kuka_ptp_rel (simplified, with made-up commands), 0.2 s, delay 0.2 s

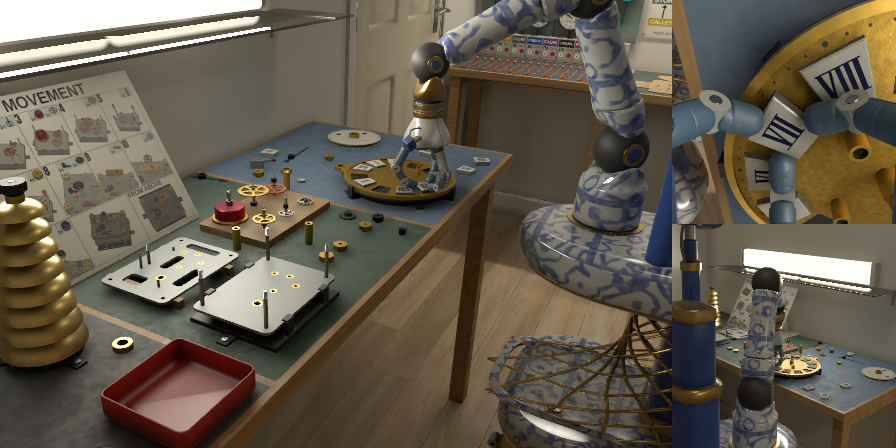R joints -36 17 2 102 2 62 68, 390 273 812, -5 2 -100, 86 -50 -5, 29, tips 0 -22 132, 20 10 132, -20 10 132. Torso joints 320. Base. Camera -20 1407 1269, 43 -80 -41, -87 -48 2

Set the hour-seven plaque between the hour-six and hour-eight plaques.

PTP_REL {A1 0.24, A2 -2.01, A3 -0.38, A4 -0.56, A5 0.16, A6 2.48, A7 1.25}
GRIP(38.8)
SET_thumb({thumb_x 0.0, thumb_y -3.9, thumb_z 0.0})
SET_index({index_x 2.6, index_y 2.6, index_z 0.0})
SET_middle({middle_x -1.1, middle_y 1.2, middle_z 0.1})
